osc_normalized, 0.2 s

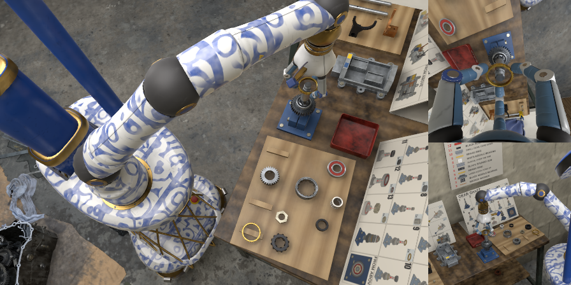R 379 454 200, 0 -1 -100, -80 60 0, 47, tips 0 -32 146, 27 15 146, -28 16 146. Base. Camera 511 -13 919, -32 27 -91, 83 55 -13

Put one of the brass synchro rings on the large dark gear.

[-0.003, -0.003, -0.196, 0.000, 0.000, 0.000, 0.54, 0.000, 0.000, 0.000, 0.000, 0.000, 0.000, 0.000, 0.000, 0.000, 0.000, 0.000, 0.000]
